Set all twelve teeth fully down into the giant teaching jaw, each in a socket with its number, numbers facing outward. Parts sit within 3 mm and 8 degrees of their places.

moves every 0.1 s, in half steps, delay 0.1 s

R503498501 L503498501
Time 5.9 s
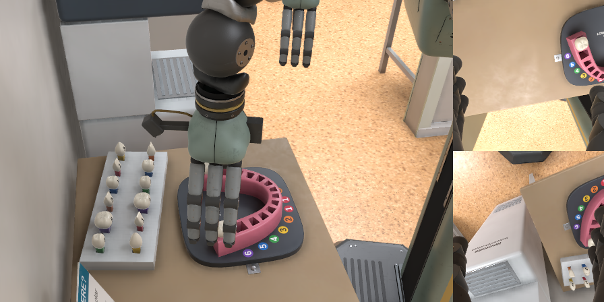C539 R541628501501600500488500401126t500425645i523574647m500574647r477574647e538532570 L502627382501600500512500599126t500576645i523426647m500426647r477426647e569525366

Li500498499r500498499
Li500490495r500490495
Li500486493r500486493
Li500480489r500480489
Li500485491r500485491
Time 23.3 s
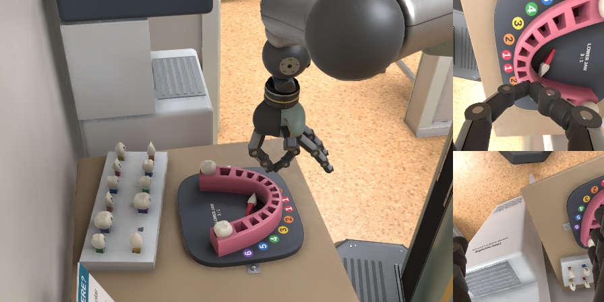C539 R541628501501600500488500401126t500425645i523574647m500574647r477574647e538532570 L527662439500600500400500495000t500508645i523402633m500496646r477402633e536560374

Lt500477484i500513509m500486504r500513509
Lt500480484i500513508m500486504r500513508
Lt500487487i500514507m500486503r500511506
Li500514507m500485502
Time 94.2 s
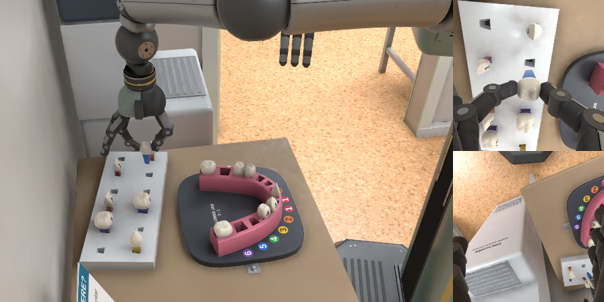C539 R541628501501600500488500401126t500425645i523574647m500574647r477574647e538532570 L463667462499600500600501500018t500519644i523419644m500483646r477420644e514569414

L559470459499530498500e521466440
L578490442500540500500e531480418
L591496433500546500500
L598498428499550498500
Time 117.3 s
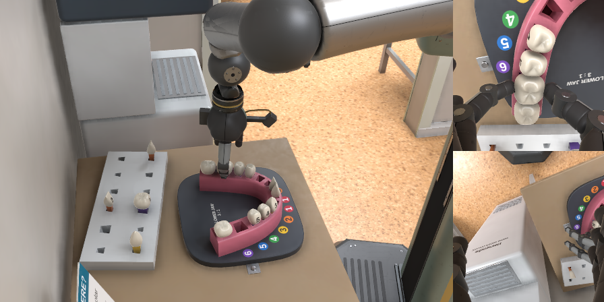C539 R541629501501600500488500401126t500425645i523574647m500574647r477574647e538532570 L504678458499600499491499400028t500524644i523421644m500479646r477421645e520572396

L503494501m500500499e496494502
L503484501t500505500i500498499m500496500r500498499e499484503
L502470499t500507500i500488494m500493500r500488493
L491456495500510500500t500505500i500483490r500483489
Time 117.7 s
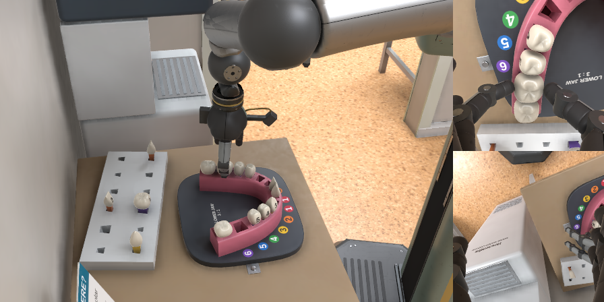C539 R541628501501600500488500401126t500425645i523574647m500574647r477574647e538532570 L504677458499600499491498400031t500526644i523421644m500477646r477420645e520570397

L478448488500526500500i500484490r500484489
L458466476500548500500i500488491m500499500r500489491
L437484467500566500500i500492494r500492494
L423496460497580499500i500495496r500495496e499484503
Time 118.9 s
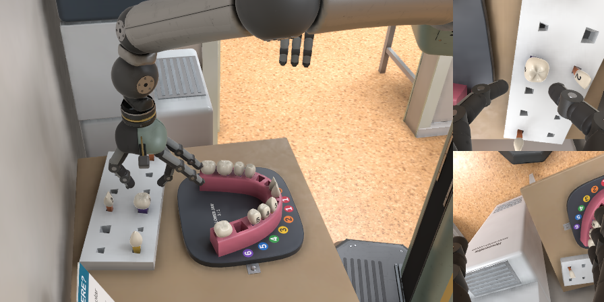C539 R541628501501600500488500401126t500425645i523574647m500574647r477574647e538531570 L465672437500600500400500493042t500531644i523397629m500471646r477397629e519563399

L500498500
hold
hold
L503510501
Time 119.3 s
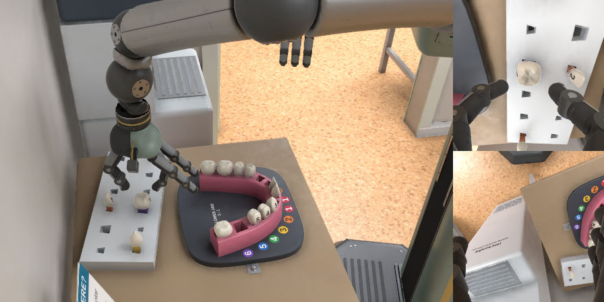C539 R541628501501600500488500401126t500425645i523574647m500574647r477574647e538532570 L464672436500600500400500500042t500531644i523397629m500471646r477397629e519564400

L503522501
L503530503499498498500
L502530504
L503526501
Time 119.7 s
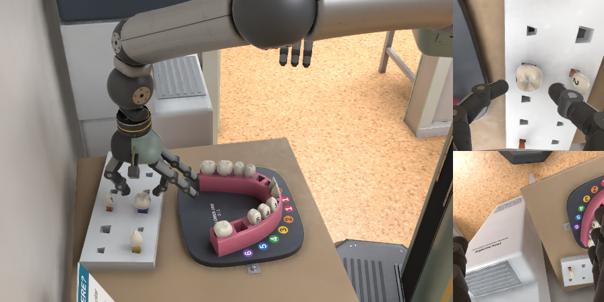C539 R541628501501600500488500401126t500425645i523574647m500574647r477574647e538532570 L464677436500600500400500499042t500531644i523397629m500471646r477397629e518566401

L503516501
L503508501501500502500
L503504501
hold
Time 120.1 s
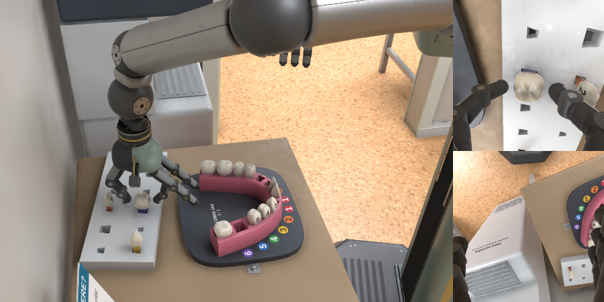C539 R541628501501600500488500401126t500425645i523574647m500574647r477574647e538532570 L464681436500600500400500499042t500531644i523397629m500471646r477398629e518569402

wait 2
Lt500498500m500503500
L502496504t500496500m500504500
Lm500504500
L501498502t500496500m500504500
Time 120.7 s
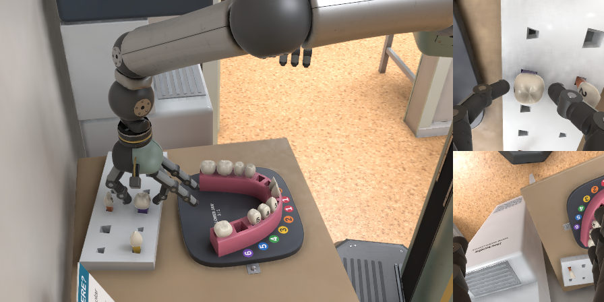C539 R541628501501600500488500401126t500425645i523574647m500574647r477574647e538532570 L464682436500600500400500499038t500529644i523397629m500473646r477398629e518569402

Lt500496500m500504500
Lm500504500
Lt500497500m500504500
Lt500496500m500499500
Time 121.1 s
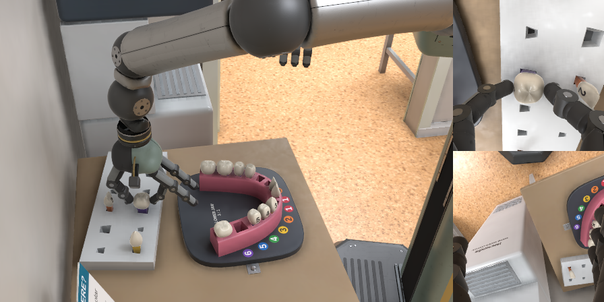C539 R541628501501600500488500401126t500425645i523574647m500574647r477574647e538532570 L463682436500600500400500499030t500525644i523397629m500477646r477398629e518569402

Li500501501m500506498
L503496501t500488496i500505504m500520492r500504503
L503484501t500481492i500506505m500533485r500506505
L503466501t500478490i500506505m500534483r500506505
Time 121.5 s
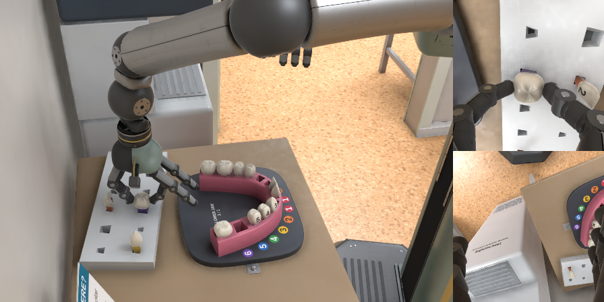C539 R541628501501600500488500401126t500425645i523574647m500574647r477574647e538532570 L463681436500600500400500499026t500523645i523399630m500479646r477398630e518569402

L503438501t500477490i500506505r500506505
L505418502500502500500i500506505m500533484r500506505
L516420498500510500500i500507505r500507505
L531434492500518500500i500507504r500507504
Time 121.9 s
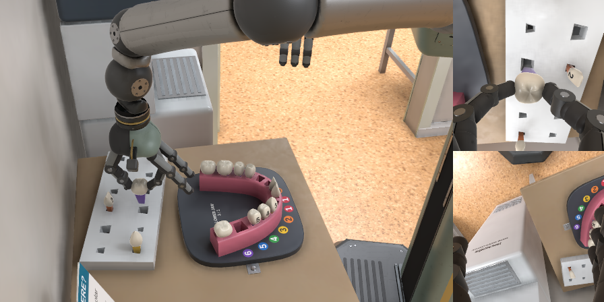C539 R541628501501600500488500401126t500425645i523574647m500574647r477574647e538532570 L463669436500600500400500500024t500522644i523406636m500481645r477406636e519563399

L554458480499534498500
L576482473497550499500i500505503r500505503e533470450
L594496466498562501500i500507504r500507504e544490432
L604498464500570500500e553506422
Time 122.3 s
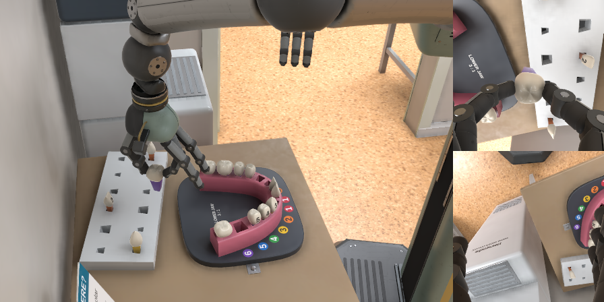C539 R541628501501600500488500401126t500425645i523574647m500574647r477574647e538532570 L474660432500600500403500525024t500522644i523413641m500481645r477413641e526555389

L608498462500572500500e559502426
L606500463500570500500
L597504469499564498500i500502501r500502501e556518441
L584506472497554499500e548528453
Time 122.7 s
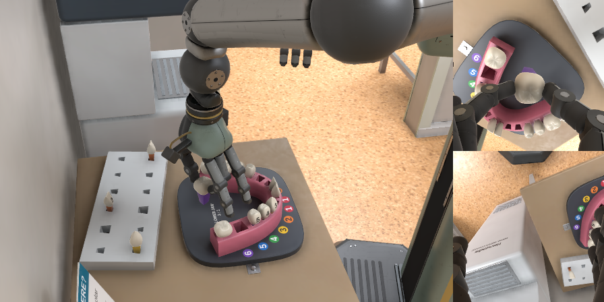C539 R541628500501600500488500401126t500425645i523574647m500574647r477574647e538532570 L497660424499600500430499571024t500522644i523419644m500481645r477419644e539555372

L559506480497538499500
L537504489499524498500
L516500498500512500500
hold
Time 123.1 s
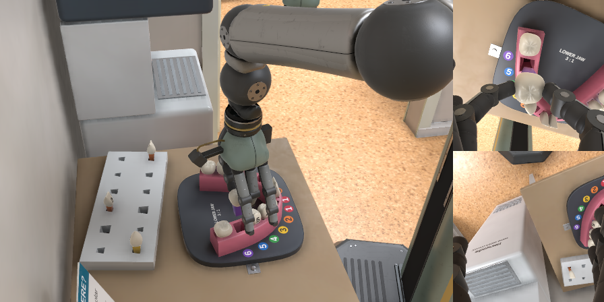C539 R541628501501600500488500401126t500425645i523574647m500574647r477574647e538532570 L511662419500600500455500589024t500522644i523420645m500481645r477420645e548559364

hold
hold
hold
L504508500502496499500
L507518501504494498500
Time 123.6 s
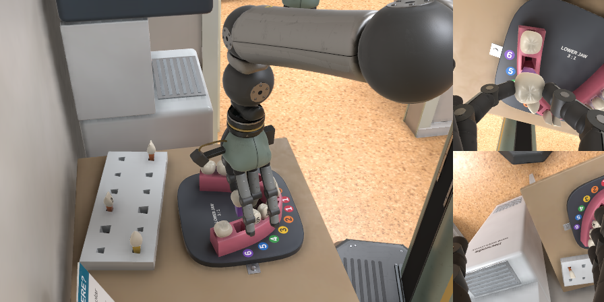C539 R541628501501600500488500401126t500425645i523574647m500574647r477574647e538532570 L511662419500600500456500590024t500522644i523420645m500481645r477420645e548560364

L505530502
L503536501e494532500
L503538503501500502500e496532500
L503536501
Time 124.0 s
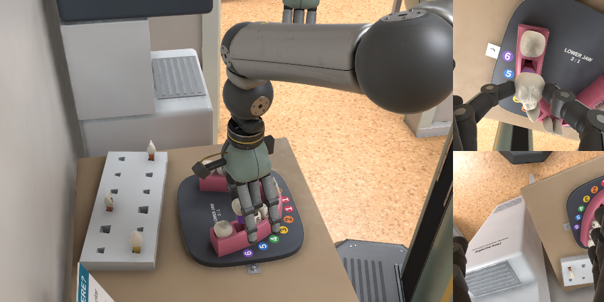C539 R541628501501600500488500401126t500425645i523574647m500574647r477574647e538532570 L512668419501600502454499589024t500522644i523420645m500481645r477420645e548564363

L503530501
L501524502
L501520502e493520505
L503518501e499522498
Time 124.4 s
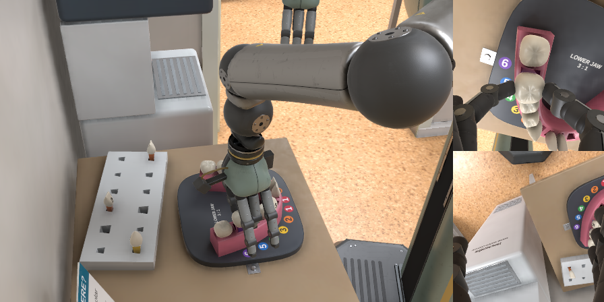C539 R541628501501600500488500401126t500425645i523574647m500574647r477574647e538532570 L512676419500600502454498589024t500522644i523420645m500481645r477420645e547567364

L504514500
L504510500
L503506501
hold
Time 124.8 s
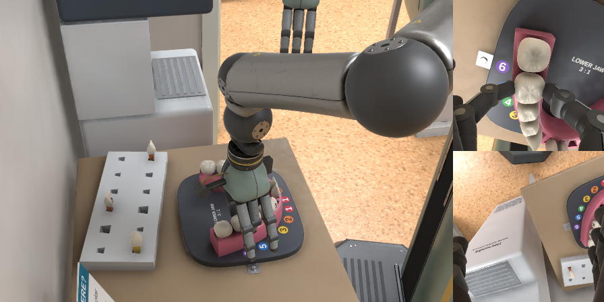C539 R541628501501600500488500401126t500425645i523574647m500574647r477574647e538531570 L512678419499600502454498589024t500522644i523420645m500480645r477420645e547570364

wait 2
L504504500t500488496m500518494
L504500500t500501500m500501500
L504498500m500499500
L503498501
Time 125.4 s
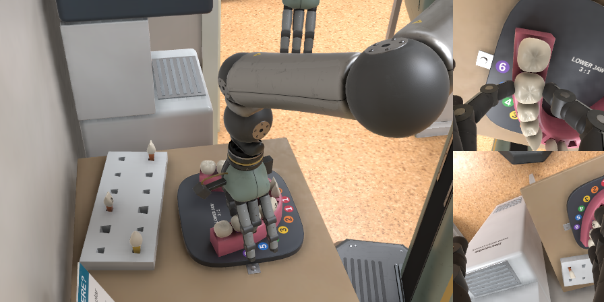C539 R541629501501600500488500401126t500425645i523574647m500574647r477574647e538531570 L512678419499600502454498589026t500523644i523420645m500480646r477420645e547570364

L503496501t500500499
L503494501t500501500m500499500
L503484501t500504500m500496500
L501470502
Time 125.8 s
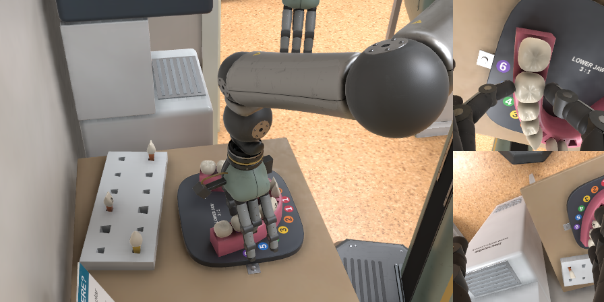C539 R541628501501600500488500401126t500425645i523574647m500574647r477574647e538531570 L512678419500600502454498589029t500525644i523420645m500478646r477420645e547570364

L489456505500494500500i500493497m500496500r500494497
L473450509499486498500t500502501i500487492r500487492
L444464516499474498500i500488492m500498501r500486492
L419484524499464498500t500501501i500493495r500487491
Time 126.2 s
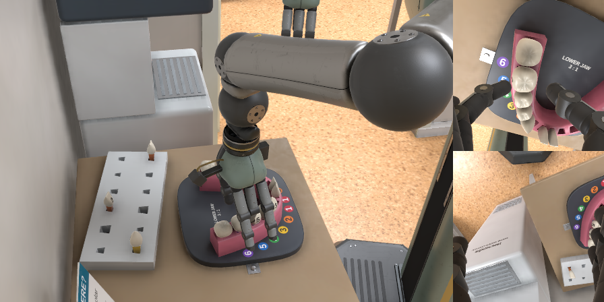C539 R541628501501600500488500401126t500425645i523574647m500574647r477574647e538531570 L509670420500600502450498586036t500528644i523413641m500474646r477415642e547567364

L400494530500456500500i500486489r500489491e433492564
L390498532498450501500r500492493
L387498531498448501500i500490492
L389498530500448500500
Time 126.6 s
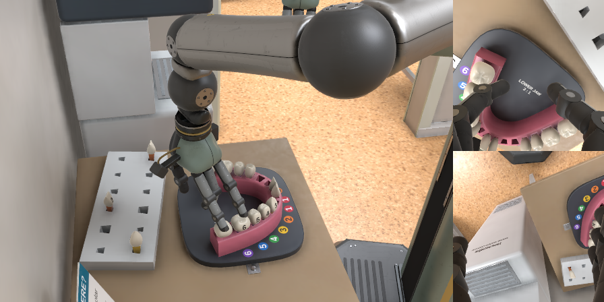C539 R541629501501600500488500401126t500425645i523574647m500574647r477574647e538532570 L487668425500600501424499566039t500529645i523402633m500473647r477401632e534565376

L387502531500448500500r500498499
L392508531498448501500i500499499
L401516527498454501500
L414520522499460503500
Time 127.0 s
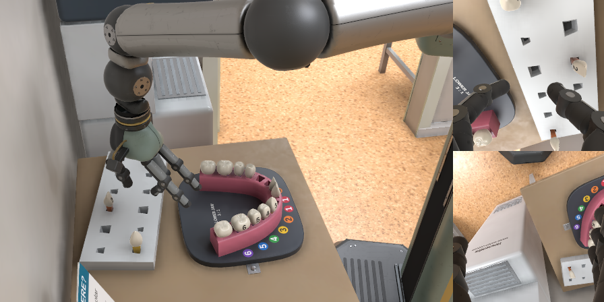C539 R541628501501600500488500401126t500425645i523574647m500574647r477574647e538531570 L462669432501600501405501531039t500529645i523398630m500473647r477397629e520569396

L441516515499472503500
L465508510499484503500
L486502503499492503500
hold
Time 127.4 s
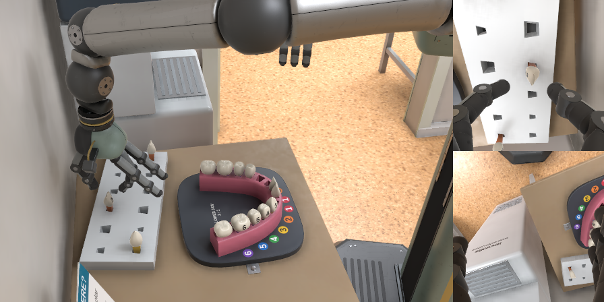C539 R541628501501600500488500401126t500425645i523574647m500574647r477574647e538531570 L447673436500600500400500509039t500529645i523399630m500473647r477397629e514575414

hold
hold
L503508501500502500500
L503518501500504500500
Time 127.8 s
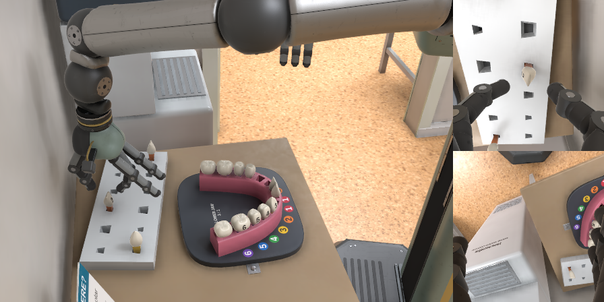C539 R541628501501600500488500401126t500425645i523574647m500574647r477574647e538531570 L447673436500600500400500507039t500529645i523399630m500473647r477397629e514575415

L503528501
L503532503500502500500
L505526502
L504516500
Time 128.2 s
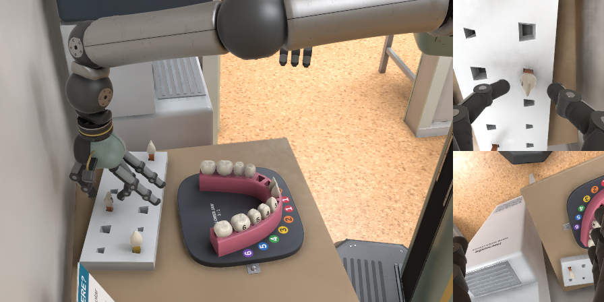C539 R541628501501600500488500401126t500425645i523574647m500574647r477574647e538531570 L447679436500600500400500510039t500529645i523399630m500473647r477397629e514579417

L503508501
L503502503
L505500502
hold
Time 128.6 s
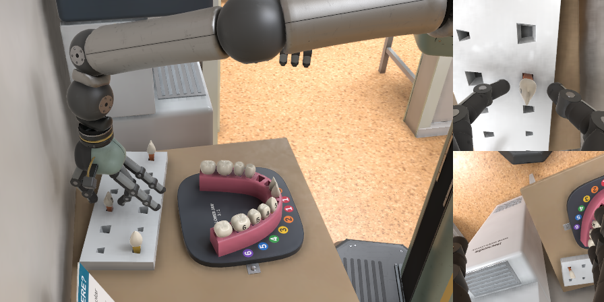C539 R541628501501600500488500401126t500425645i523574647m500574647r477574647e538531570 L447682436500600500400500510039t500529645i523399630m500473647r477397629e514581418

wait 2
Lt500496500m500504500
Lt500495500m500505500
Lt500495500m500505500
Lt500495500m500505500
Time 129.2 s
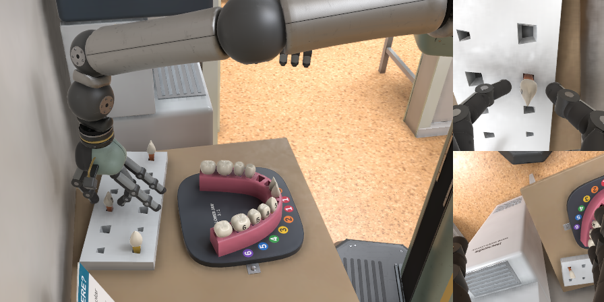C539 R541628501501600500488500401126t500425645i523574647m500574647r477574647e538531570 L447682436500600500400500510034t500527645i523399630m500475647r477397629e514581418

Lt500495500m500505500
Lt500495500m500505500
Lt500495500m500505500
Lt500495500m500505500
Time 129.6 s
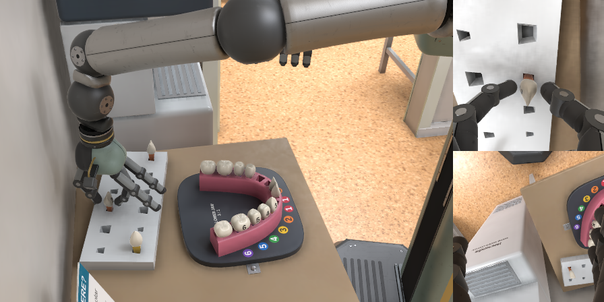C539 R541628501501600500488500401126t500425645i523574647m500574647r477574647e538531570 L447682436500600500400500510023t500521645i523399630m500481647r477397629e514581418

Lt500495500m500505500
Lt500495500m500505500
Lt500499500m500502499
Lt500491496i500501500m500515493r500502502
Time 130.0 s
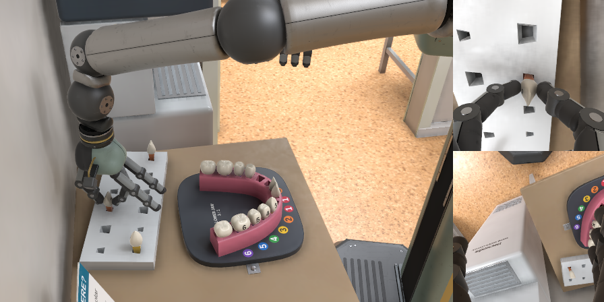C539 R541628501501600500488500401126t500425645i523574647m500574647r477574647e538531570 L447682436500600500400500510014t500517645i523399630m500485647r477397629e514581418

Lt500483491i500503503m500527485r500505504
Lt500477488i500506505m500534480r500507506
Li500506505r500506505
Li500507505r500506505
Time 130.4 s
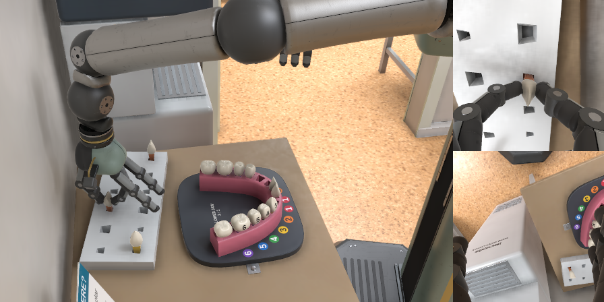C539 R541628501501600500488500401126t500425645i523574647m500574647r477574647e538531570 L447682436500600500400500510010t500515644i523403634m500487646r477401633e514581418

Lr500506505
Li500504502r500506504
hold
Li500498499r500504502
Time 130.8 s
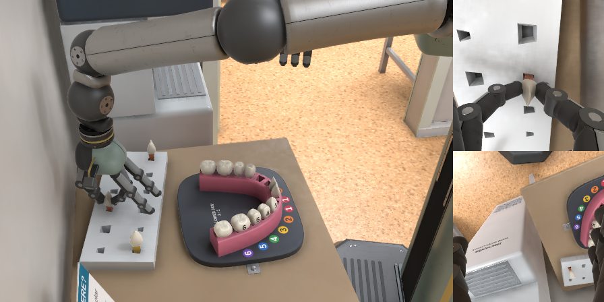C539 R541628501501600500488500401126t500425645i523574647m500574647r477574647e538531570 L447682436500600500400500510010t500515644i523413641m500487646r477409638e514581418

Lr500505503
Lr500506503
Lr500506503
hold
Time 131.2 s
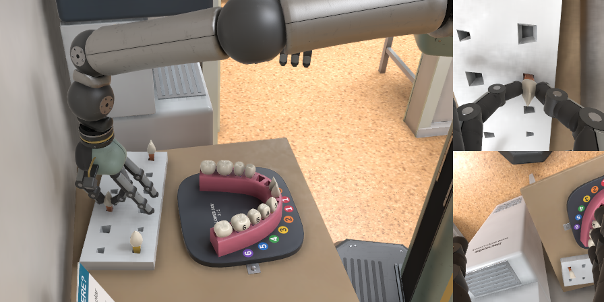C539 R541628501501600500488500401126t500425645i523574647m500574647r477574647e538531570 L447682436500600500400500510010t500515644i523412641m500487646r477414642e514581418

Lr500505502
hold
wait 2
L503490501
L503476501
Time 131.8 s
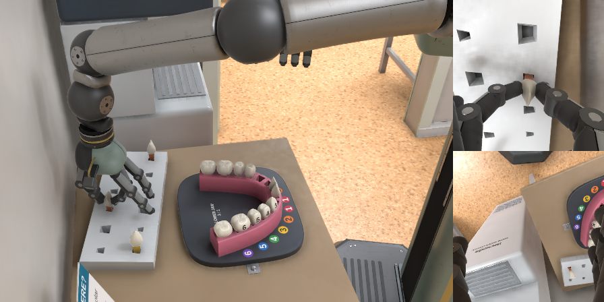C539 R541628501501600500488500401126t500425645i523574647m500574647r477574647e538531570 L447682436500600500400500510010t500515644i523412640m500487646r477421644e514581418

L504452500
L504426500
L513416499500502500500
L526424500
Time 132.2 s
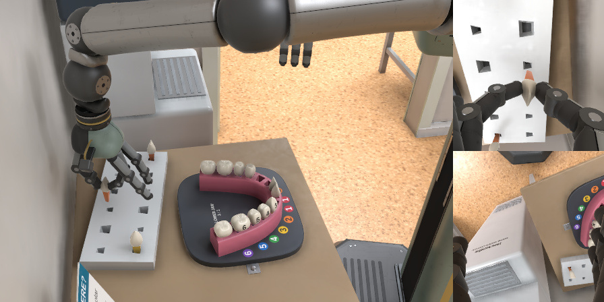C539 R541628501501600500488500401126t500425645i523574647m500574647r477574647e538531570 L447670436500600500401500510010t500515644i523412640m500487646r477421644e514575415

L548444502500504500500e516456450
L576470501500506500500e526456431
L601490500500506500500e535468421
L617496500499506498500e537490422
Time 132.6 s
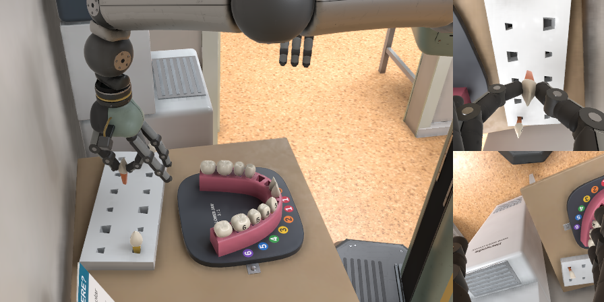C539 R541629501501600500488500401126t500425645i523574647m500574647r477574647e538531570 L459660436499600500401499513010t500515644i523412640m500487646r477421644e518564401

L624498501499508498500e541500425
L626498501500510500500e541492436
L626498501500510500500e539484447
L628498502501508497500e539490452
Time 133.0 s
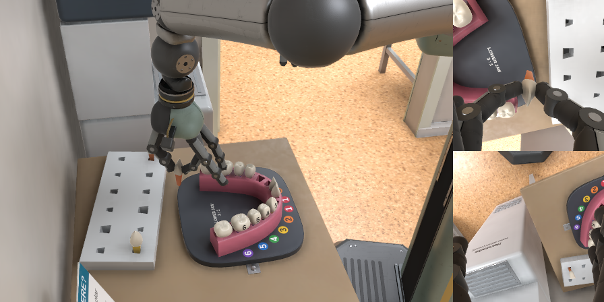C539 R541628500501600500488500401126t500425645i523574647m500574647r477574647e538531570 L486660435499600500402499519010t500515644i523412640m500487646r477421644e528562384

L626500502501508497500e536500457
L626500501499510498500e534504460
L618502499499508498500e528508469
L606506500501506497500e524510475
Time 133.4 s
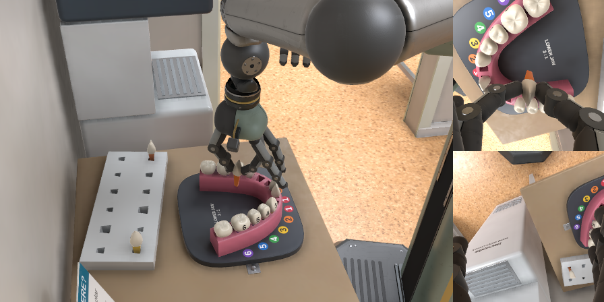C539 R541628501501600500488500401126t500425645i523574647m500574647r477574647e538531570 L513660435499600500403499526010t500515644i523412640m500487646r477421644e537561373

L581508502501506497500
L555506501
L531502502500502500500
hold
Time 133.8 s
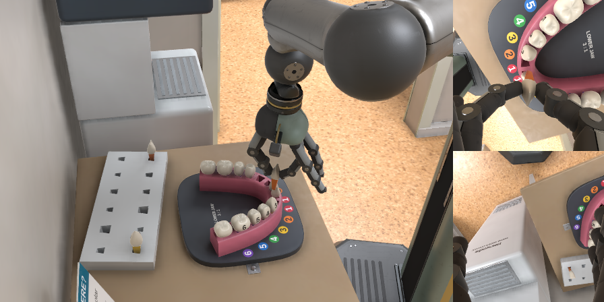C539 R541628501501600500488500401126t500425645i523574647m500574647r477574647e538532570 L529662435500600500404500529010t500515644i523412640m500487646r477421644e541563369

hold
hold
hold
hold
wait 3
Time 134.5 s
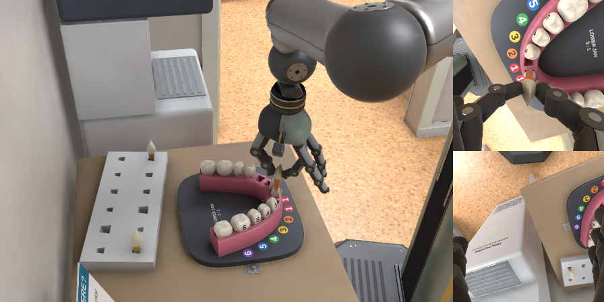C539 R541628501501600500488500401126t500425645i523574647m500574647r477574647e538532570 L529662435500600500404500529010t500515644i523412640m500487646r477421644e541563369

L501508502500498500500
L503520501500494500500
L503530501
L503538501
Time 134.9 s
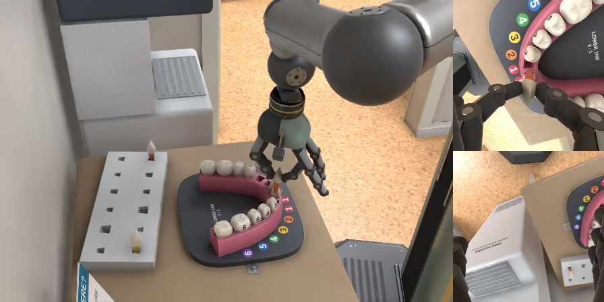C539 R541628501501600500488500401126t500425645i523574647m500574647r477574647e538532570 L529665435500600500404500527010t500515644i523412640m500487646r477421644e541564369

L503540501
L503536501
L503530501
L503526501
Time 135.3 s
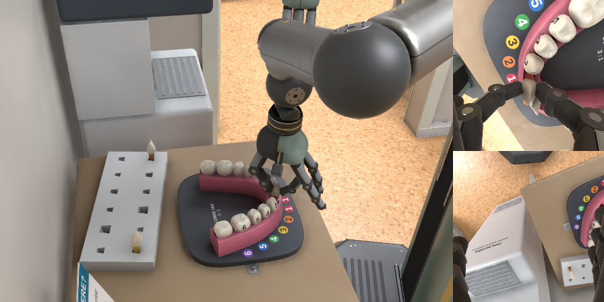C539 R541628501501600500488500401126t500425645i523574647m500574647r477574647e538532570 L529674435500600500404500527010t500515644i523412640m500487646r477421644e539569370

L503522501e489504509
L503518501e490502508
Re499504503 L501512502e494508507
L503508501
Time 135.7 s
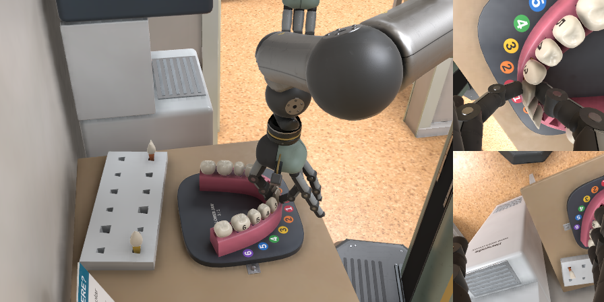C539 R541629501501600500488500401126t500425645i523574647m500574647r477574647e538532570 L529679435500600500404500527010t500515644i523412640m500487646r477421644e538571372

L503504501
L503504501
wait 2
L503502501t500489496m500517493
L503500501t500501500m500501500
